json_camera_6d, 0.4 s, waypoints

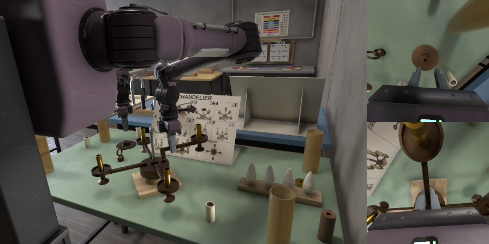R -41 100 928, 7 94 33, 34 29 -89, 11. L -296 29 1270, 5 94 33, -12 -32 94, 34. Base. Camera 1308, -5 -94 -33
{"right": {"position": [-0.041, 0.100, 0.928], "rotation": [0.937, -0.174, 0.302, 0.342, 0.292, -0.893], "gripper": 0.011}, "left": {"position": [-0.296, 0.029, 1.270], "rotation": [-0.992, 0.085, -0.095, -0.117, -0.324, 0.939], "gripper": 0.034}, "base": [0.000, 0.000, 0.000]}

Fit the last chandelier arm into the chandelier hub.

{"right": {"position": [-0.041, 0.104, 0.929], "rotation": [0.938, -0.176, 0.300, 0.341, 0.292, -0.894], "gripper": 0.000}, "left": {"position": [-0.295, 0.028, 1.269], "rotation": [-0.992, 0.084, -0.095, -0.117, -0.325, 0.939], "gripper": 0.034}, "base": [0.000, 0.000, 0.000]}
